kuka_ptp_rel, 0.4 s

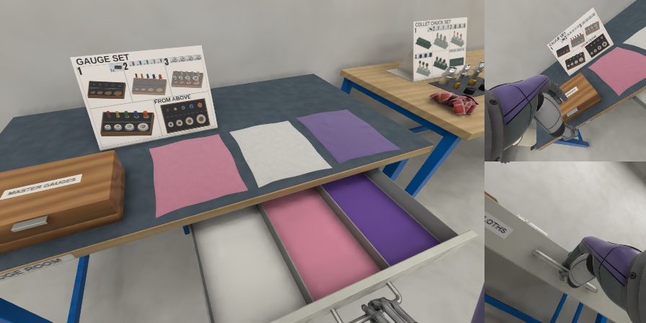R joints 6 60 -72 85 -105 -100 156, 215 -344 725, 88 0 -47, 47 0 88, 0, tips 14 42 123, 21 51 124, 4 51 122, -12 54 121. L joints 134 71 -80 128 78 -87 57, 458 238 1103, 0 1 -100, -100 0 0, 61, tips 15 -9 125, 21 -84 125, 4 -85 125, -12 -85 122. Torso joints 407. Base. Head -20 41. Camera 174 -30 1295, 71 -26 -66, -34 -94 0

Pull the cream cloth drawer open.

R: PTP_REL {A1 -1.02, A2 -0.40, A3 -0.30, A4 -0.38, A5 -0.55, A6 -1.22, A7 -0.18}
L: GRIP(60.8)
